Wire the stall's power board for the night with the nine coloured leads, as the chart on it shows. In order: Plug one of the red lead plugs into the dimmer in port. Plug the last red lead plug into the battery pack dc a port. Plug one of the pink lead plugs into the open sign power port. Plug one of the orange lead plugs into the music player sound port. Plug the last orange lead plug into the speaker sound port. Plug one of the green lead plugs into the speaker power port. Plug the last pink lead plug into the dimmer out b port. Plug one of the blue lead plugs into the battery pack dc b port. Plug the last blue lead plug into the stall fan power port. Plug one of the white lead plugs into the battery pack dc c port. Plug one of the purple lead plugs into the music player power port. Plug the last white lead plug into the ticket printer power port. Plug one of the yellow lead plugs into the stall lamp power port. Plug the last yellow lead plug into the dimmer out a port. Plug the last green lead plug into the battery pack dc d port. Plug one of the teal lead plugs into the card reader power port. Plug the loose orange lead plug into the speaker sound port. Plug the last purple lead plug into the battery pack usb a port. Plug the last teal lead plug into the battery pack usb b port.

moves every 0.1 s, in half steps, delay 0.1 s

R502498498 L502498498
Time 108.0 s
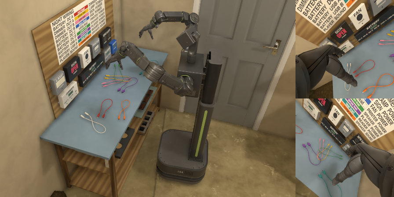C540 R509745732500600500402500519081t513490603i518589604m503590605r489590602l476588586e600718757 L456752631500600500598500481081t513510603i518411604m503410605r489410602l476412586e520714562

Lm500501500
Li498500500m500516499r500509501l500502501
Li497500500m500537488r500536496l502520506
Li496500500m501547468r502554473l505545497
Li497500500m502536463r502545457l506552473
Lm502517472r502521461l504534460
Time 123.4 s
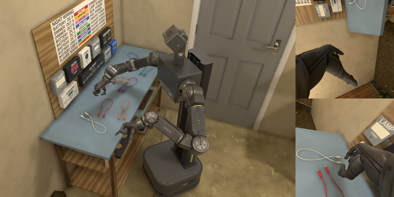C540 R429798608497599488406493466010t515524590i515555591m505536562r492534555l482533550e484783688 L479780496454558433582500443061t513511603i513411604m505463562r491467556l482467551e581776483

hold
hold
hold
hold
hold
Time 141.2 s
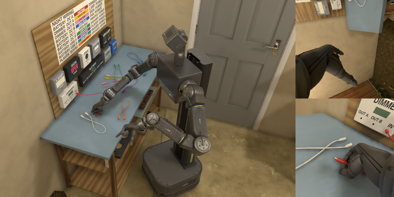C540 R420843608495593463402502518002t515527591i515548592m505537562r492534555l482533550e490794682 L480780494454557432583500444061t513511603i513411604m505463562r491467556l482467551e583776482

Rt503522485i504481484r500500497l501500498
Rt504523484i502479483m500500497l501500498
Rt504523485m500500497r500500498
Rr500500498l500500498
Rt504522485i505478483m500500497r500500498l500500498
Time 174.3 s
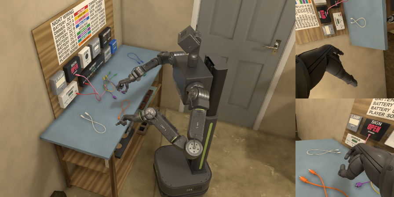C540 R465807629477586455404473496009t515524590i515555592m505536562r492534555l483533550e545781708 L476780515438557446566500425061t513511603i513411604m505463562r491467556l482467551e572777476

R523580421505512470500
R528570432506510474500
R528564444505508478500
R528556451506506480500
R522544462504504483500
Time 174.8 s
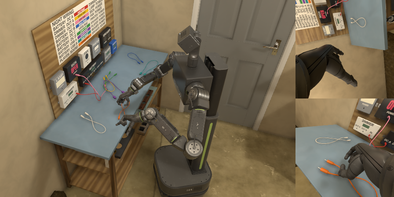C540 R469825612492591460400493504009t515524590i515555592m505536562r492534555l483533550e540799690 L476780514438558446566500425061t513511603i513411604m505463562r491467556l482467551e572776476

R517530474503504487500e491514471
R509516486
hold
R502502500
hold
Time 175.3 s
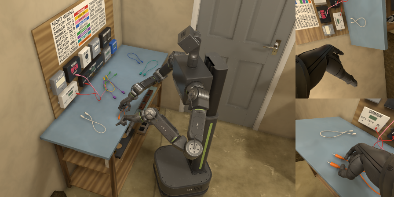C540 R472831607499593462400502507009t515524590i515555592m505536562r492534555l483533550e539802684 L476780514438558446566500425061t513511603i513411604m505463562r491467556l482467551e572776476

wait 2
R502504500
R501512496500498500500
R502522489
R500530484500496500500
R500538484
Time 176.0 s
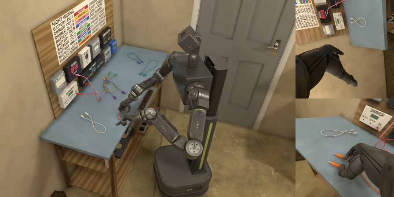C540 R472834606500593462400502506009t515524590i515555592m505536562r492534555l483533550e539803683 L476780514438557446566500425061t513511603i513411604m505463562r491467556l482467551e572776476

R503542485500496502500
R504538489
R505528493
R503520497
R504512499
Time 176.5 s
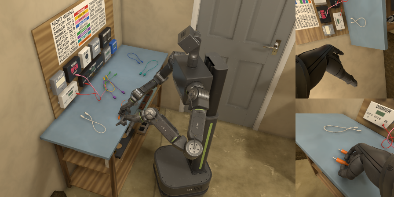C540 R472842603500593463400501504009t515524590i515555592m505536562r492534555l483533550e540805680 L476780514438558446566500425061t513511603i513411604m505463562r491467556l482467551e572776476

hold
Rt500503500i500497500
R498500500t500505500i501495500
R496500501i501495500
Ri501494500
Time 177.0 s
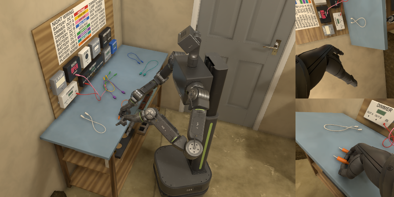C540 R472843603500593463400501504005t515527590i515552592m505536562r492534555l483533550e541806680 L476780514438557446566500425061t513511603i513411604m505463562r491467556l482467551e572776476

Ri500495500
Rt500497500i500499499
R500498502t501508495i502489493m500500499r500500499l500500499
Rt502519489i504482487m500500497r500500497l500500498
Rt503525484i505478483
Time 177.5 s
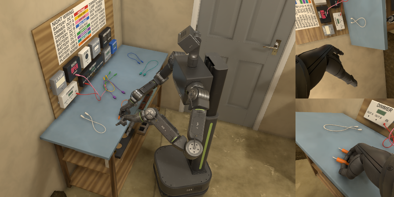C540 R471843603500593463400501504001t515528590i516547591m505536562r492534555l482533550e540805679 L476780514438558446566500425061t513511603i513411604m505463562r491467556l482467551e572776476

Rt503523485m500500497l501500498
Rt504523485m500500497r500500498l501500498
R502496500r500500498
R502492500m500500497r500500498l500500498
R500480502498500500500
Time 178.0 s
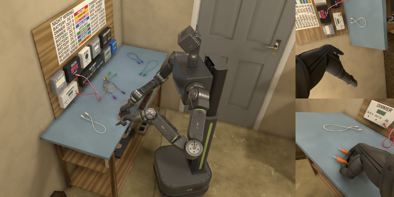C540 R471843603500593463400501504000t515529590i516547591m505536557r492534551l483533547e540805680 L476780514438557446566500425061t513511603i513411604m505463562r491467556l482467551e572776476

R499464506494498499500i505478482m500500497r500500498l500500498
R497442513486498501500
R493416522478498503500
R489392531470496503500m500501499r500501498l500501499e491458561
R485374540462494505500e490444574
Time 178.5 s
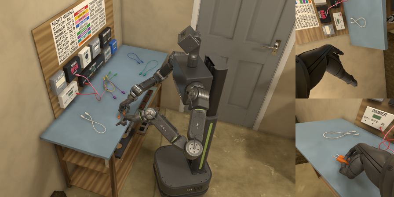C540 R470832605499589455400501503000t515529590i516547591m505536554r492534549l482533545e540803683 L476780514438558446566500425061t513511603i513411604m505463562r491467556l482467551e573776476

R482360545456492506500
R482354545454492506500
R484350545457492508500
R483348543459490509500t503522484r499501499l500501499
R485348540461488509500
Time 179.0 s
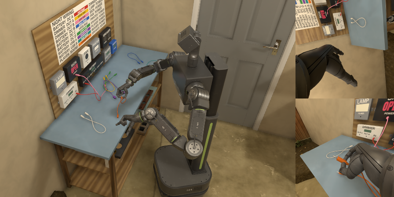C540 R467802613498572430400496498000t515529590i516547591m505537553r492535548l482534544e539790699 L476780514438557446566500425061t513511603i513411604m505463562r491467556l482467551e573776476

R484346537463488510500
R487346534463486510500
R488344529464486512500
R491344525466484514500
R494342520469484515500
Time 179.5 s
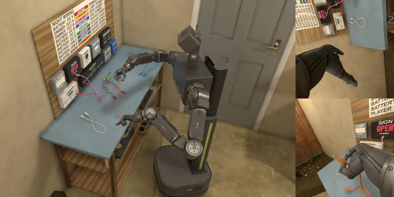C540 R464769620501552414401487491000t515530590i516547591m505537553r491535547l482535543e537774710 L476780514438557446566500425061t513511603i513411604m505463562r491467556l482467551e573776476

R498342511469482517500
R502344502471480517500
R509348488473478516500
R518358473475478516500
R530376452481480515500
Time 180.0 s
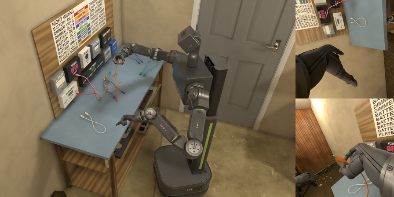C540 R464736620509534406406473481000t515530590i516547591m505537553r491535547l482535543e530770708 L476780515438557446566500425061t513511603i513411604m505463562r491467556l482467551e572776476

R542402431486484511500
R551432417493488506500
R554460412498492500500
R548480421502494498500
R537492438503498495500
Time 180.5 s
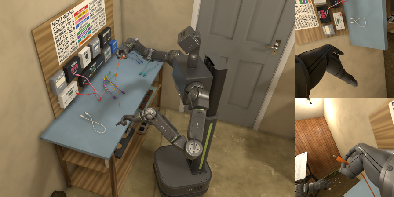C540 R473719605517528406410466474000t515530590i516547592m505537553r491535547l482535543e517766700 L476780514438557446566500425061t513511603i513411604m505463562r491467556l482467551e572776476

R524496462
R514498480
R507498494500500500500
hold
hold
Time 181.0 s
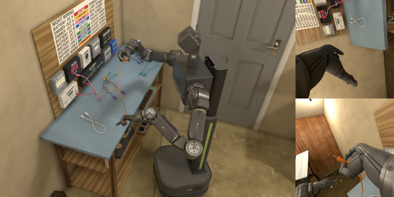C540 R476719598518529406409468473000t515530590i516547592m505537553r491535547l482535543e512765696 L476780514438557446566500425061t513511603i513411604m505463562r491467556l482467551e573776476

hold
R502500500
hold
hold
B499498500
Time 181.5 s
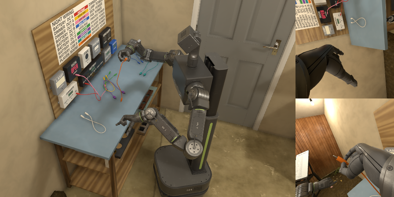C540 R476719598518529406409468473000t515530590i516547592m505537553r491535547l482535543e512765696 L476780514438557446566500425061t513511603i513411604m505463562r491467556l482467551e573776476

B497492500
B494483500
B491474500
B489466499
B486459499
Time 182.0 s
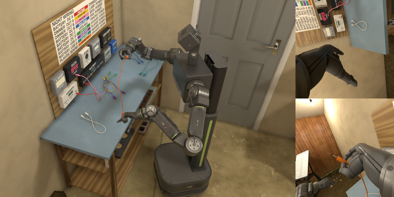C540 R478719606518529406409468473000t515530590i516547592m505537553r491535547l482535543e513765703 L477780523438558446566500425061t513511603i513411604m505463562r491467556l482467551e574776483

B484453499
B482447499
B481442499
B479438500
B478436499
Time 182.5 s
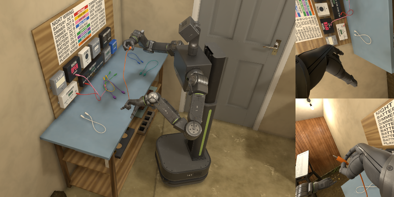C540 R482719636518529406409468473000t515530590i516547592m505537553r491535547l482535543e517765731 L481780553438558447565500424061t513511603i513411604m505463562r491467556l482467551e577776511

B478435499
B478434499
B478435499
B478437499
B479440499
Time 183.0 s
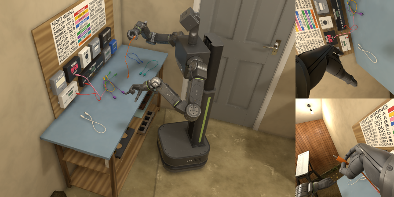C540 R487719674517529406409468473000t515530590i516547592m505537553r491535547l482535543e522765769 L486780591438557447565500424061t513511603i513411604m505463562r491467556l482467551e582776548

B481444499
B483449499
B485455500
B487462500
B489469500
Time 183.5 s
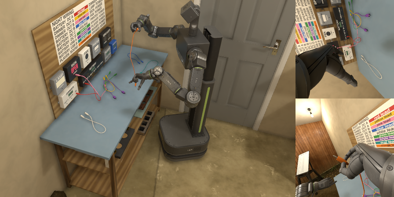C540 R491719705517529406409468474000t515530590i516547592m505537553r491535547l482535543e527765800 L490780621438557447565500424061t513511603i513411604m505463562r491467556l482467551e586776579

B492477499
B496486499
hold
hold
hold
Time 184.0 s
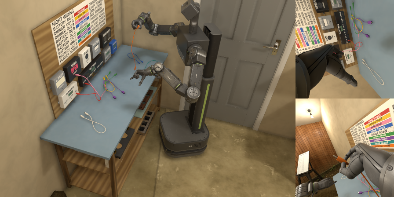C540 R492719714517529406409468474000t515530590i516547592m505537553r491535547l482535543e528765811 L491780630438557447565500424061t513511603i513411604m505463562r491467556l482467551e587776590

hold
hold
hold
hold
hold
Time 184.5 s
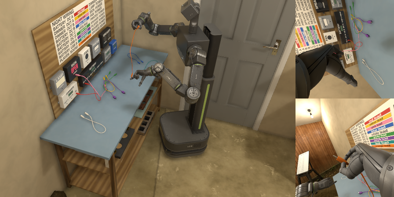C540 R492719713517529406409468474000t515530590i516547592m505537553r491535547l482535543e529765811 L491780630438557447565500424061t513511603i513411604m505463562r491467556l482467551e587776590

hold
hold
Rt502521485i505478481r500501500
hold
hold
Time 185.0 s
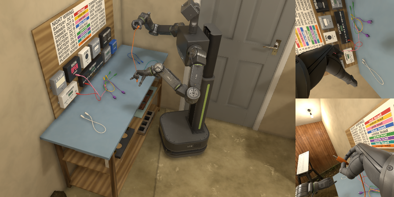C540 R492719713517529406409468474000t515530590i516547592m505537553r491536547l482535543e529765811 L491780630438557447565500424061t513511603i513411604m505463562r491467556l482467551e587776590

hold
hold
hold
R509498488502500500500
R516498472503498497500
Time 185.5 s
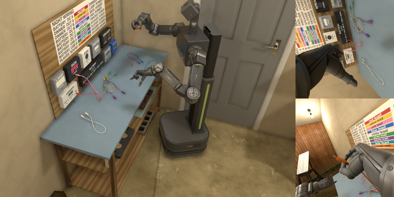C540 R492719713517529406409468474000t515530590i516547592m505537553r491536547l482535543e529765811 L491780629438557447565500424061t513511603i513411604m505463562r491467556l482467551e587776590

R529500446507496494500
R537504428510496490500
R535514428512500483500
R522528446512502473500
R495548487511508458500
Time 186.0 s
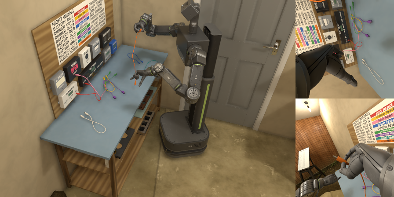C540 R497720701521533408407477471000t515530590i516547592m505537553r491536547l482535543e521764803 L491780629438557447565500424061t513511603i513411604m505463562r491467556l482467551e587776590

R467564528508514447500
R445574564506522437500
R435578585505528431500
R431578594506532427500
R432580596506534427500
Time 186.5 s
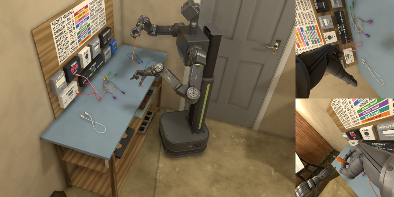C540 R489734709522528406403519483000t515530590i516547592m505537553r491536547l482535543e525765807 L491780630438557447565500424061t513511603i513411604m505463562r491467556l482467551e587776590

R434588595504536429500
R437596592503538434500
R443606591502540438500
R447612590503540442500
R448616588502542446500
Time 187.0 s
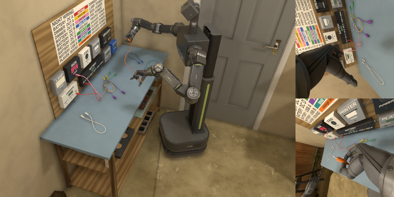C540 R474754729508521402424564507000t514530590i516547592m505537553r491536547l482535543e536765817 L491780629438558447565500424061t513511603i513411604m505463562r491467556l482467551e587776590

R450618587501542449500
R452620587497544451500
R453620589496546454500
R455620588494546456500
R454620586495546458500
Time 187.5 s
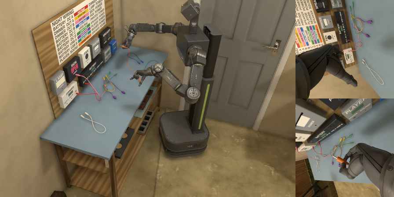C540 R463780748485519403458587524000t514530590i516547592m505537553r491536547l482535543e543767822 L491780630438558447565500424061t513511603i513411604m505463562r491467556l482467551e587776590

R454620584491548461500
R453620582490550463500e502524489
R453616581488548466500
R453610574487546468500
R452598568488540474500
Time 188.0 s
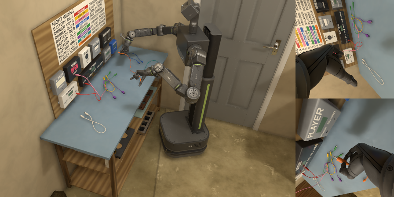C540 R452805766458519411493597524000t514530590i516547592m505537553r491536547l482535543e545771821 L491780630438557447565500424061t513511603i513411604m505463562r491467556l482467551e587776590

R452586560487536480500
R456566549489530486500
R461550538490522492500
R471532527493516495500
R479520517
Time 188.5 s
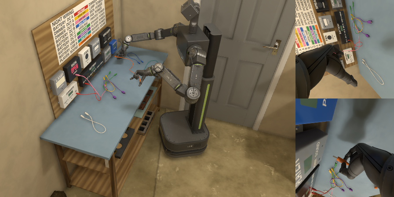C540 R442821779442517421510599514000t514530590i516547591m505537553r491536547l482535543e541778814 L491780630438557447565500424061t513511603i513411604m505463562r491467556l482467551e587776590

R490510509500506500500
hold
R500498500500502500500
hold
hold
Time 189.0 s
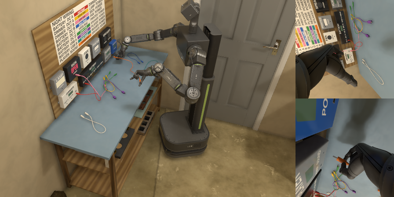C540 R440823780439517422511599513000t514530590i516547592m505537553r491536547l482535543e539780811 L491780630438557447565500424061t513511603i513411604m505463562r491467556l482467551e587776590

hold
hold
hold
hold
hold
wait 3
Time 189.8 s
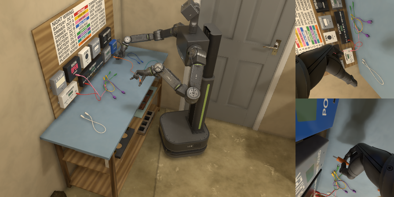C540 R440823780439517422511599513000t514530590i516547592m505537553r491536547l482535543e539780811 L491780630438557447565500424061t513511603i513411604m505463562r491467556l482467551e587776590

hold
hold
hold
hold
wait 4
R494498501
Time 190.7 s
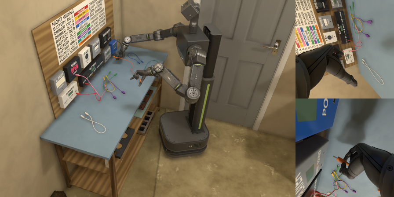C540 R440823780439517422511599513000t514530590i516547592m505537553r491536547l482535543e539780811 L491780630438557447565500424061t513511603i513411604m505463562r491467556l482467551e587776590

R486498501
R480498503502500500500
R478498503
R479498505
R481496504
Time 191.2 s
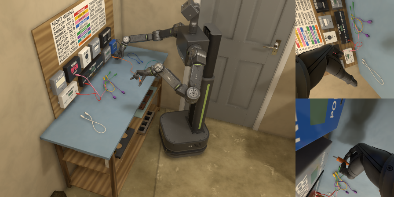C540 R437823781439517422511598513000t514530590i516547592m505537553r491536547l482535543e536779809 L491780630438557447565500424061t513511603i513411604m505463562r491467556l482467551e587776590

R484498504
R488500503
R492500502502500502500
R496500499504502501500
R500498502500502502500
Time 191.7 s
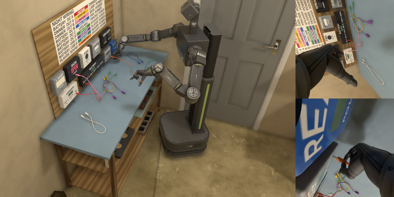C540 R433823782439518422511598514000t514530590i516547592m505537553r491536547l482535543e532779805 L491780630438557447565500424061t513511603i513411604m505463562r491467556l482467551e587776590

R501494506496500501500
R499494506496500501500
R497498505500500500500
R491498506
R485498507
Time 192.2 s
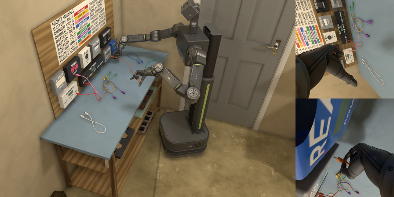C540 R432823783439517423511599513000t514530590i516547592m505537553r491536547l482535543e531779805 L491780630438557447565500424061t513511603i513411604m505463562r491467556l482467551e587776590

R481498508
R483498508500500500500
R483496508
R483496508t506521486i505478480
R485496506
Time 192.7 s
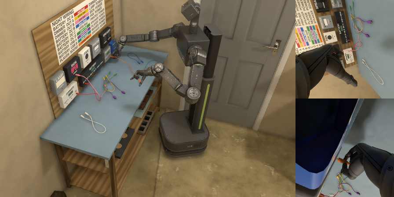C540 R430823784439517423511598513000t511530589i516547592m505537553r491536547l482535543e528777801 L491780629438557447565500424061t513511603i513411604m505463562r491467556l482467551e587776590

Rt508521486i505478482
R496498501
R504498499
R508498498
R509498496
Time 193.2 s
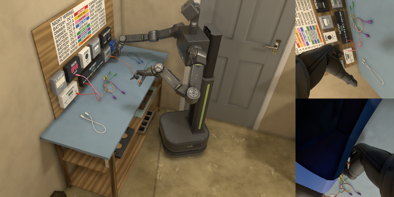C540 R429823784439517423511598513000t510530589i516547592m505537553r491536547l482535543e526777801 L491780629438557447565500424061t513511603i513411604m505463562r491467556l482467551e587776590

hold
hold
hold
hold
hold
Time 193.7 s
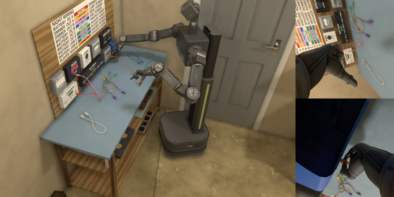C540 R429823784439517423511599513000t512530590i516547592m505537553r491536547l482535543e528777802 L491780630438557447565500424061t513511603i513411604m505463562r491467556l482467551e587776590

hold
hold
R506498499
hold
R504496499t505522484
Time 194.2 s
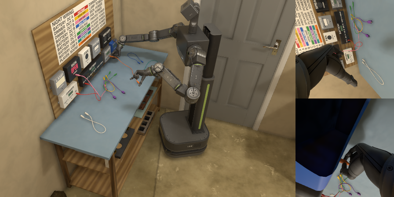C540 R429823784439517423511599513000t512530590i516547592m505537553r491536547l482535543e528777802 L491780630438557447565500424061t513511603i513411604m505463562r491467556l482467551e587776590

hold
hold
hold
hold
hold
hold
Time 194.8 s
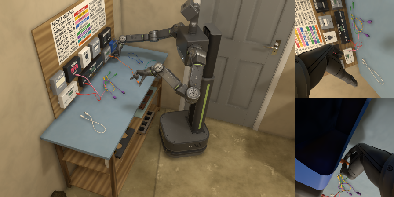C540 R429823784439517423511599513000t512530590i516547592m505537553r491536547l482535543e528777802 L491780630438557447565500424061t513511603i513411604m505463562r491467556l482467551e587776590

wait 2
Rt502515491i503484490
Rt501504498i501496498
Rt500499500i500501500
Rt501499500
Rt500498500i499501500
Rt500498500i500502500
Rt500494500i499507499m500500502r500500501l500500501
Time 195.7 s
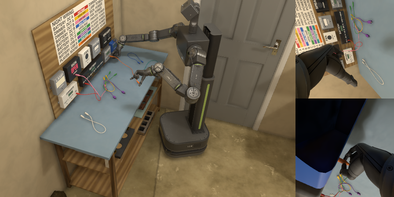C540 R430823784439517423511599513003t512527590i516549592m505537553r491536547l482535543e528777802 L491780630438557447565500424061t513511603i513411604m505463562r491467556l482467551e587776590

Rt500488501i498514499m500500505r500500503l501498502
R502498500t501491501i498511499m500499506r500499504l500498504
Rt501495500i499506500m500499506r500499504l500499503
Rm500500504l500500502
Rm500500503r500498503l500500501
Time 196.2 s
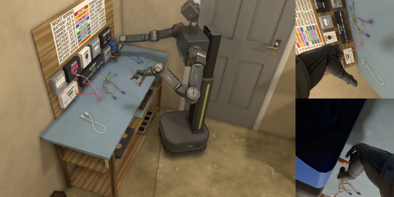C540 R430823784439517423511599513020t513517591i514562591m505536559r491535551l482533546e528777802 L491780630438557447565500424061t513511603i513411604m505463562r491467556l482467551e587776590

Rr500499503l500500501
Rr500499503l500500501
R504498499l501500501
R508498500l501500501
R512498499l500500501
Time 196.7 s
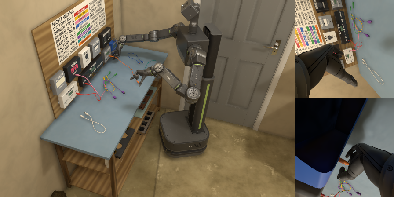C540 R430823784439517423511599513020t513517590i514562592m505536562r492534555l482533548e528777802 L491780630438557447565500424061t513511603i513411604m505463562r491467556l482467551e587776590

R519498502l500500502
R527498502
R537498508
R547498516t501503500i500497500
R554494522500498502500t501504500i501495499
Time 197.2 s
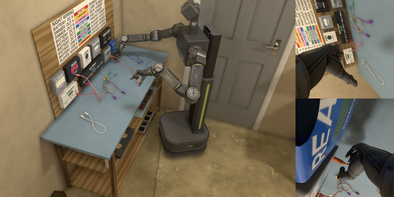C540 R433823784439517423511598514020t513517590i514562592m505536562r492534555l482533550e533779806 L491780630438557447565500424061t513511603i513411604m505463562r491467556l482467551e587776590

R559488524501492504500t501500500i500499500
R556476514502482510500t500503500i500496500
R549466499506472517500t500503500
R534454478508458527500
R523446458512448534500i500497499
